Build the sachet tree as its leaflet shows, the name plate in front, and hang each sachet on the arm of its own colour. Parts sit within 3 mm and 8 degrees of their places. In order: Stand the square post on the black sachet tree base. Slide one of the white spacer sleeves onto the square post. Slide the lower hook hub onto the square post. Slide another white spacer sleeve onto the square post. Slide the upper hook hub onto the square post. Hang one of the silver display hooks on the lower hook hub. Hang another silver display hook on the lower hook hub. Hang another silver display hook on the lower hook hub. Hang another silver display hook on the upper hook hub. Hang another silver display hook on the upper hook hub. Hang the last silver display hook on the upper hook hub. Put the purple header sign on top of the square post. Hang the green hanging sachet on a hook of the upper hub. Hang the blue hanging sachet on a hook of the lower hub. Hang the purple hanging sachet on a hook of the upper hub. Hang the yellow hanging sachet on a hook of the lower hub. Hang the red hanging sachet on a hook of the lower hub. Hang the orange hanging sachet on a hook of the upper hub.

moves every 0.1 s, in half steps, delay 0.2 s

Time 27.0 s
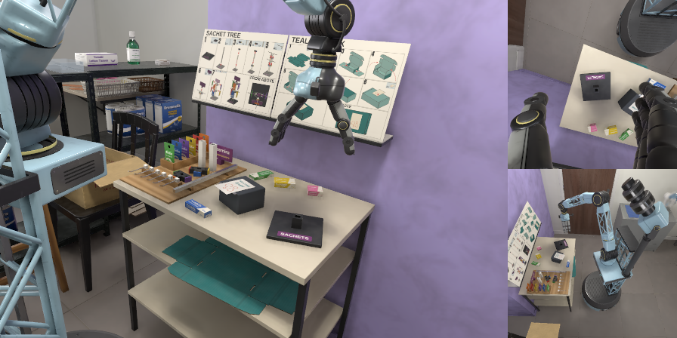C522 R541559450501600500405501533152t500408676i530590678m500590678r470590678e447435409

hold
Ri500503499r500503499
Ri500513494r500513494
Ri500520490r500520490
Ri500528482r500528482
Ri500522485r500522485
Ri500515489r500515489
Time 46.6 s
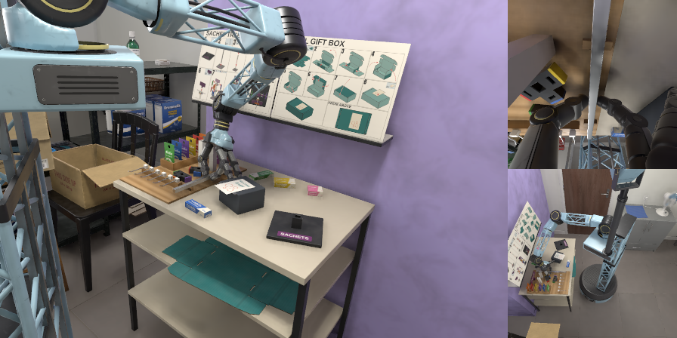C522 R466629549483594470581496442011t500482676i530625657m500517678r470625657e517502480

Rt500521489i500493506m500467482r500493506
Rt500521490i500492506r500492506
R500494500t500520491i500492506m500467483r500492506
R500488500i500492506r500492506
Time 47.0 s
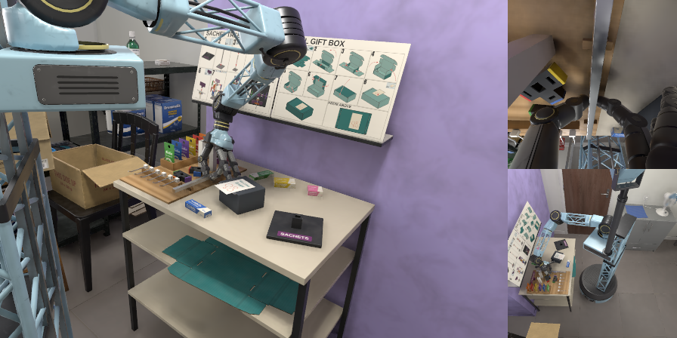C522 R466630549483594470581496442007t500484675i530619662m500515677r470619662e517502480

R500478500i500492505r500492505
R501470498i500492505r500492505
R502458497i500492505r500492505
R505444496501500498500i500492505r500492505
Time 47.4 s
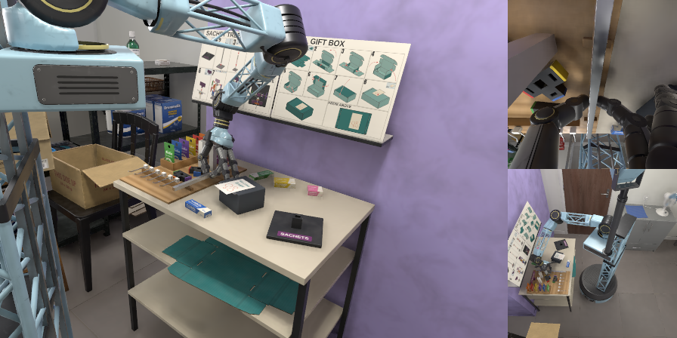C522 R466627549483594470581496442007t500484675i530609669m500515677r470609669e518501480

R512430486504500498500
R523418472506498494500
R535412454510496492500
R549410441517494489500
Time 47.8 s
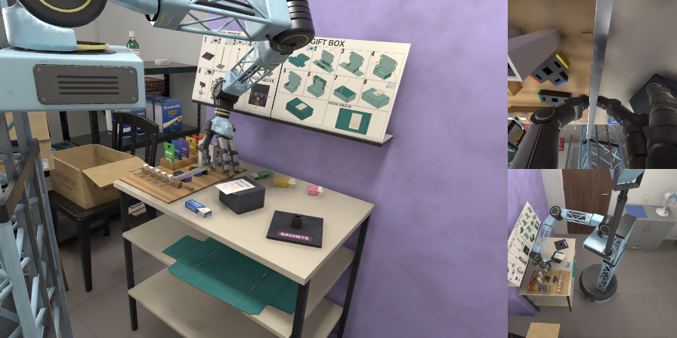C522 R468615547485595472581496442007t500484675i530600674m500515677r470600674e521493477

R559416429521494487500e550402399
R569424421524492485500e547404387
R573434416526492483500e540406378
R577440414528490483500e533406368
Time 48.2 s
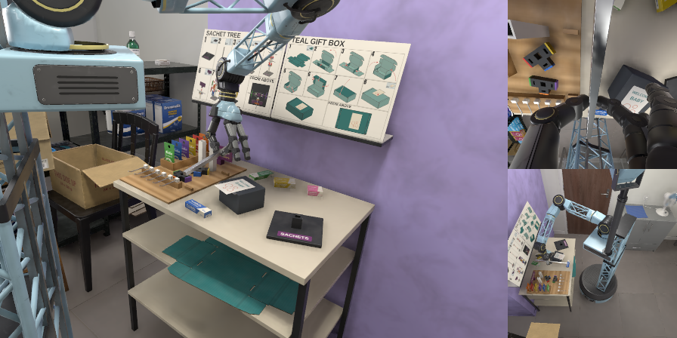C522 R478598535494598484583496445007t500484675i530600675m500515677r470600675e530474462

R577448414531490482500e525416361
R576454418532490481500e519428356
R573462423534490482500
R567470432533492483500e503448370
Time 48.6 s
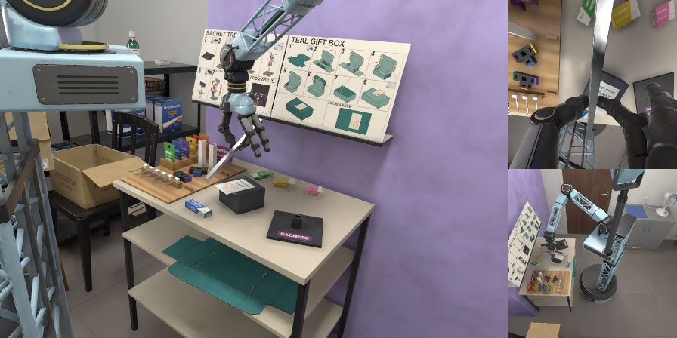C522 R494587519507600505587496450007t500484675i530600675m500515677r470600675e537455436

R562476436532492485500
R558478442529492486500
R555484446529492486500
R554486452531492487500
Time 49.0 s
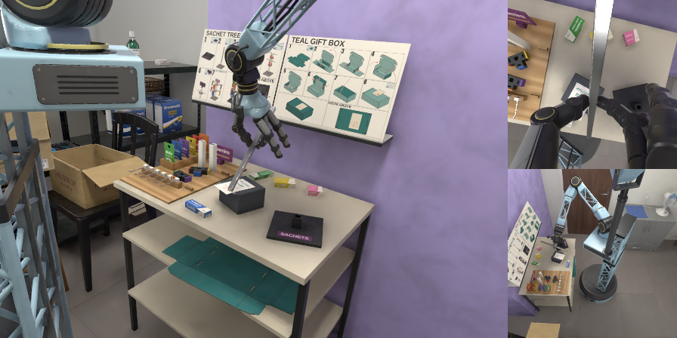C522 R507581506517595528589497455007t500484675i530600675m500515677r470600675e538445409

R550488454531492487500
R552490455531492487500e487574335
R550494457532492488500e478588331
R552496458534492489500e464598337
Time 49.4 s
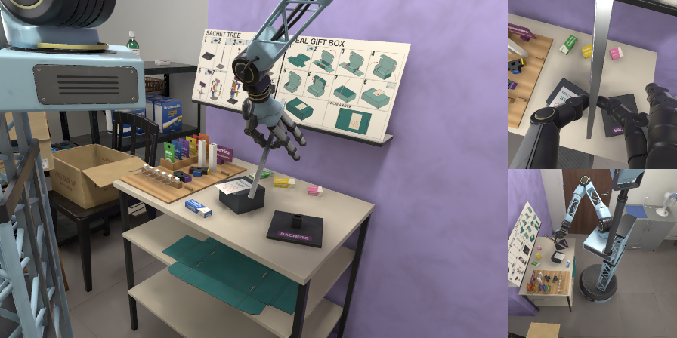C522 R518578497523585547592497460007t500484675i530600675m500515677r470600675e538449381

R549496458532492488500e454594342
R549498458532492488500e441606347
R550500457534492489500e428610351
R553504453534494489500e417618361
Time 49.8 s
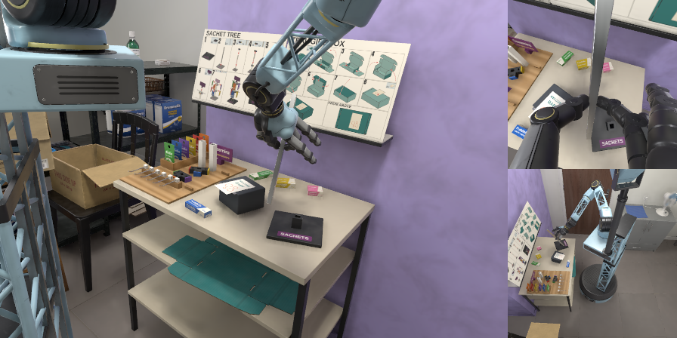C522 R527577489526571565594498466007t500484675i530600675m500515677r470600675e532466350

R553504453533494491500
R555508450533492491500
R562508443535492490500
R560512439534492492500
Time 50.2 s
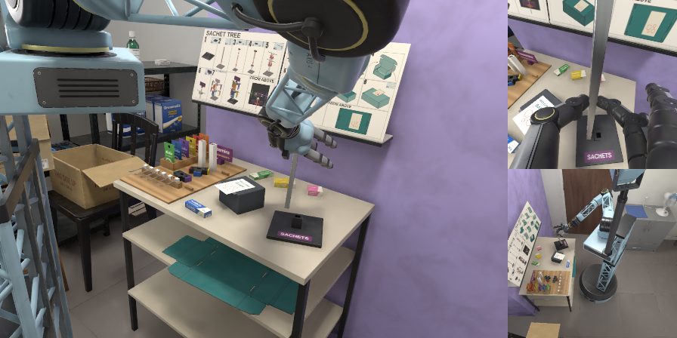C522 R537577480526554580595498470007t500484675i530600675m500515677r470600675e517486323

R545510451526494493500
R526508472
R511504491506500499500
hold
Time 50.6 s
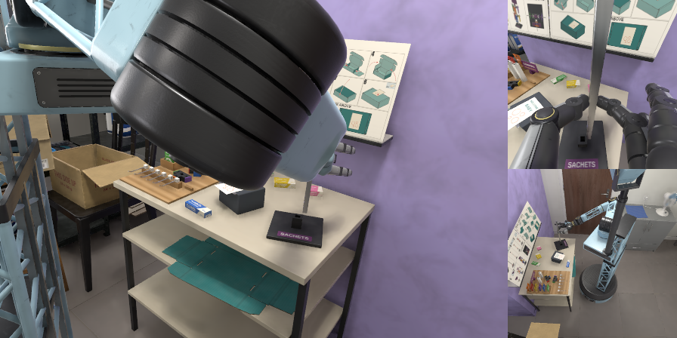C522 R547578470524536590597498475007t500484675i530600675m500515677r470600675e498508307

R501500498
hold
hold
hold
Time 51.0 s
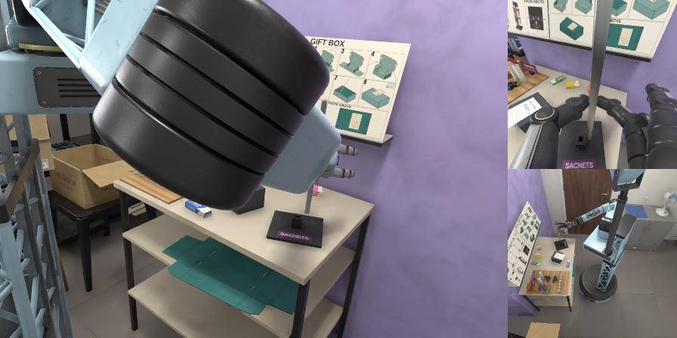C522 R548579469524534591597498475007t500484675i530600675m500515677r470600675e495511305

R493500503501502498500
R485502504
R472506506501504498500
R465508506501506498500
R469512506
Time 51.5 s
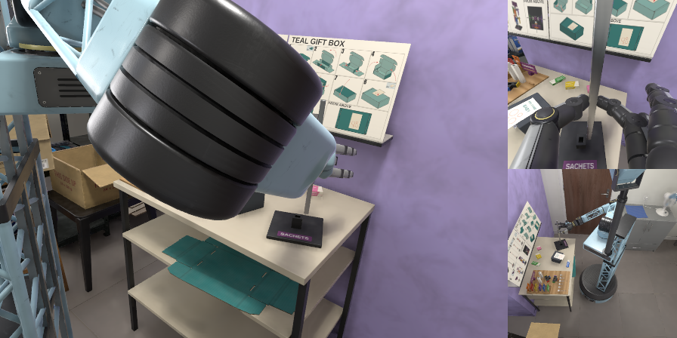C522 R547579469525534591597498474007t500484675i530600675m500515677r470600675e494513305

R483514503501502498500
R494516501
R497516501
R498514499
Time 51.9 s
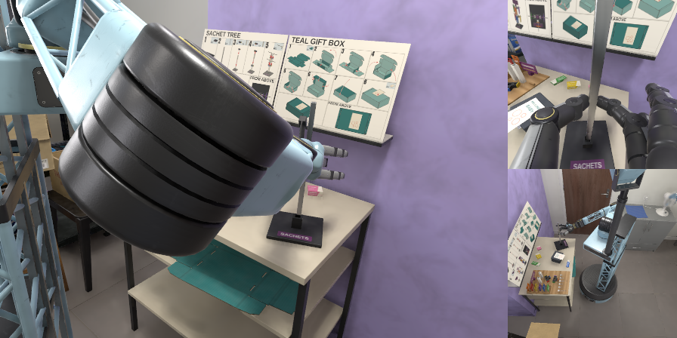C522 R542581470528533590596497472007t500484675i530600675m500515677r470600675e490519304

R500514500
R502514501
R502516501
hold
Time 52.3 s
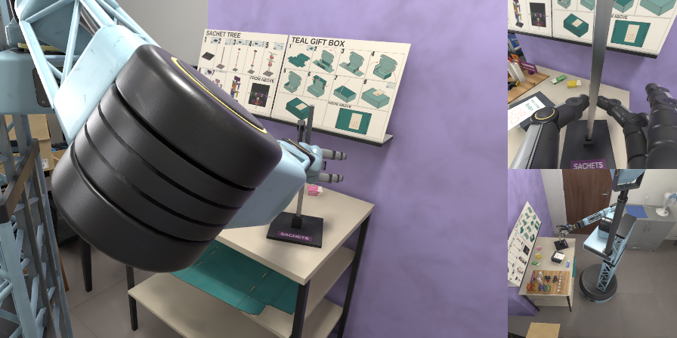C522 R541583470528532591596497472007t500484675i530600675m500515677r470600675e489522304

hold
hold
R503510502
R503506502
R503500502
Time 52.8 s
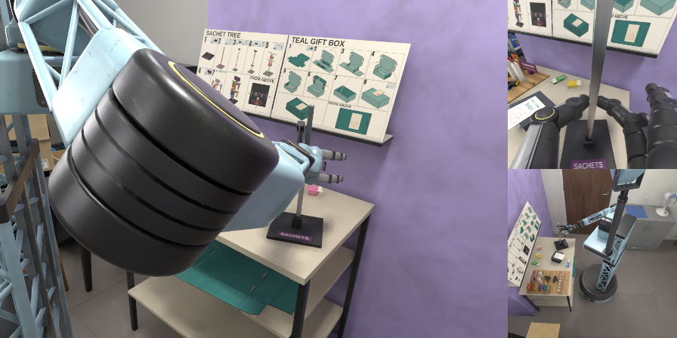C522 R541583470528532591596497472007t500484675i530600675m500515677r470600675e488522304

R501490503
R499482502
R499476502
R500482500
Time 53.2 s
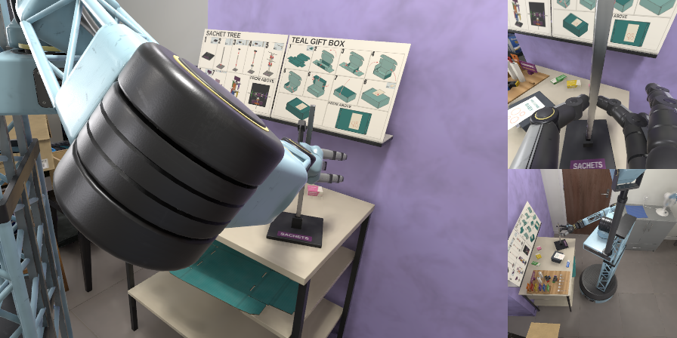C522 R541583470528533590596497472007t500484675i530600675m500515677r470600675e489521304

hold
R500498500
hold
hold
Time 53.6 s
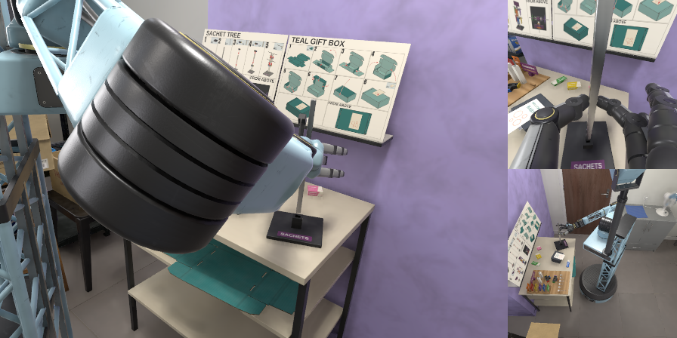C522 R541579470528533590596497472007t500484675i530600675m500515677r470600675e490518303

R501500498
R505498496
R513498494
R522498493
R526498491
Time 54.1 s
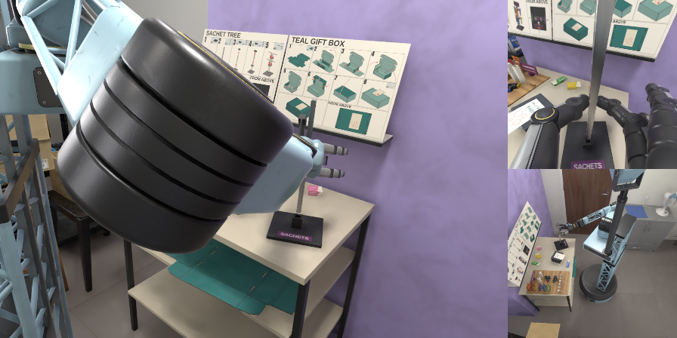C522 R542579470528533590596497472007t500484675i530600675m500515677r470600675e490518303

R523496491
R514498493
R507500497500502500500
hold
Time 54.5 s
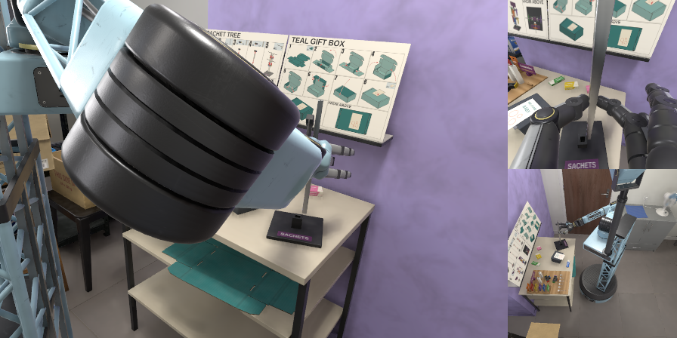C522 R546579468528533590596497472007t500484675i530600675m500515677r470600675e491516303

hold
R500498500
hold
hold
hold
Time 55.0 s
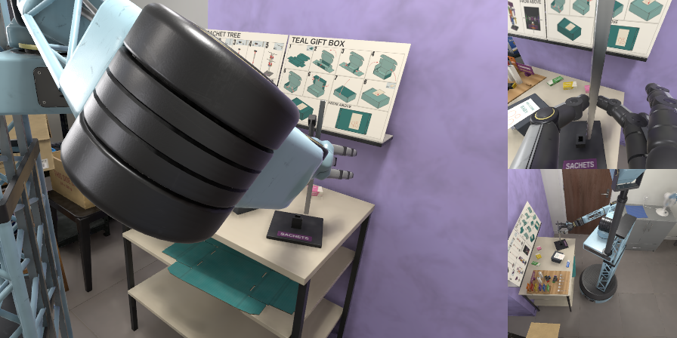C522 R547579468528533590596497471007t500484675i530600675m500515677r470600675e491516303

R496502502
R489502505
R476506511498498499500
R468508512
R474512509
R487516506499500502500
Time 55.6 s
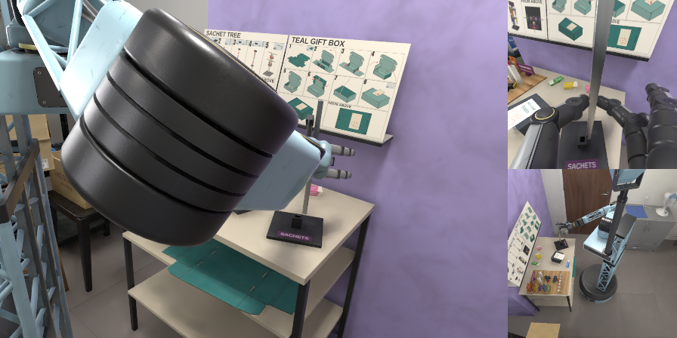C522 R545579469528533590596497471007t500484675i530600675m500515677r470600675e491516304

R496516502
R499516502
R500514500
R498512499
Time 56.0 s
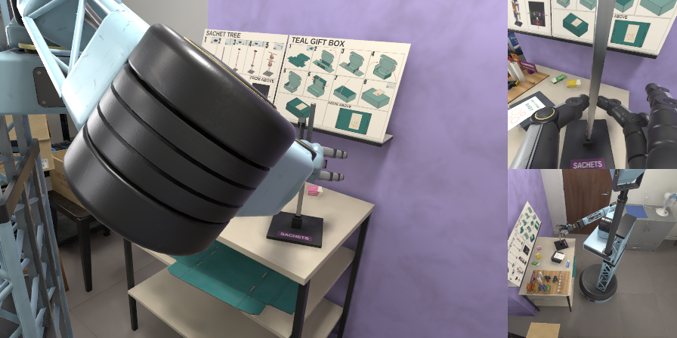C522 R542582470528534590596497472007t500484675i530600675m500515677r470600675e491519304

R500508500
R500504500
R500502500
hold
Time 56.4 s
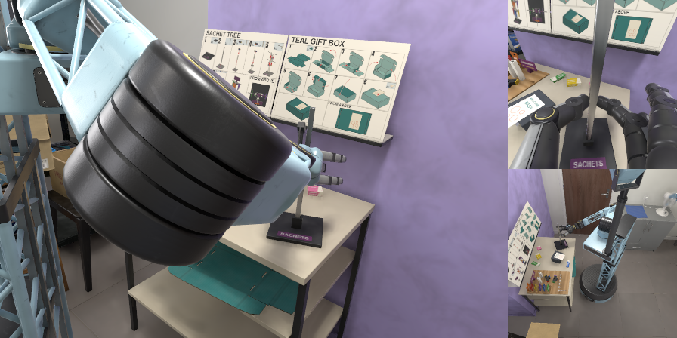C522 R541585470528534590596497472007t500484675i530600675m500515677r470600675e490521304

hold
hold
R500504500
R500510500
R500522500
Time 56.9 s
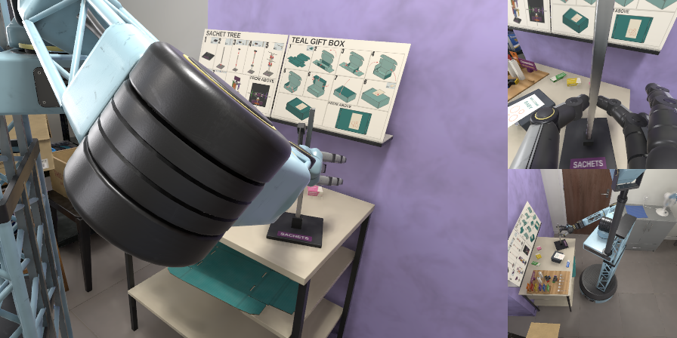C522 R541585470528534590596497472007t500484675i530600675m500515677r470600675e490521305

R500530500
R500528500
R500518500
R500510500
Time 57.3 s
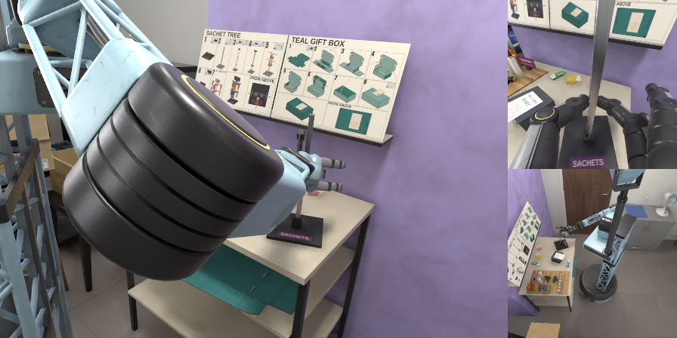C522 R542590470528534590596497472007t500484675i530600675m500515677r470600675e489524305

hold
hold
R500502500
hold
hold
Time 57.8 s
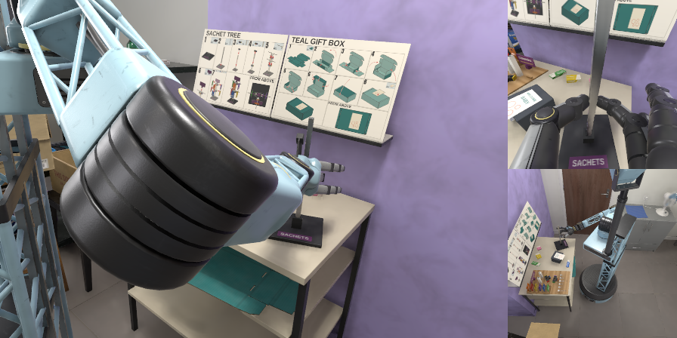C522 R541592470528534590596497472009t500483675i530600675m500515678r470600675e489527305

Rt500510496m500483493
Rt500499500m500499500
Rm500501500
hold
Rt500500499
R500502500t500499500m500500499
Rt500495500i500502499m500504500r500502499
R499500497t500489501i500513492m500510500r500513492
R497496491t500488500i500514491m500510500r500514491
R495492482t500492500i500513491m500507500r500513491
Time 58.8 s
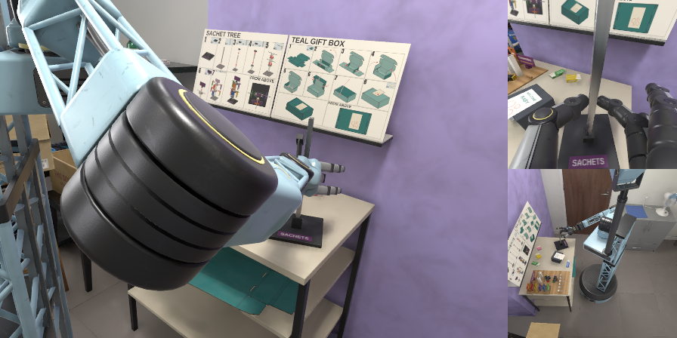C522 R542592470528534590596497472013t500481675i530600675m500518678r470600675e489527305

R492488473t500497500i500512491r500512491
R484486466i500511491r500511491
R464488464498496499500i500509493r500509493
R439492469497492501500r500505495
